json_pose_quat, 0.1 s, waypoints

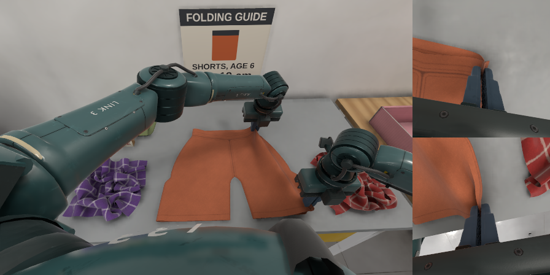R 403 -133 836, 1 -2 -100, 40 -92 2, 3. L 626 55 822, 23 10 -97, 41 -91 1, 5. Base. Head 22 48. Camera 102 29 1319, 62 25 -74, 37 -93 0
{"right": {"position": [0.403, -0.133, 0.836], "rotation": [0.008, 0.979, 0.205, 0.001], "gripper": 0.003}, "left": {"position": [0.626, 0.055, 0.822], "rotation": [0.023, -0.970, -0.208, -0.122], "gripper": 0.005}, "base": [0.000, 0.000, 0.000], "head": [0.383, 0.837]}

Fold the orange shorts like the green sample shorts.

{"right": {"position": [0.401, -0.126, 0.851], "rotation": [0.005, 0.979, 0.204, 0.003]}, "left": {"position": [0.625, 0.058, 0.827], "rotation": [0.023, -0.971, -0.207, -0.119], "gripper": 0.004}, "base": [0.000, 0.000, -0.001], "head": [0.380, 0.836]}
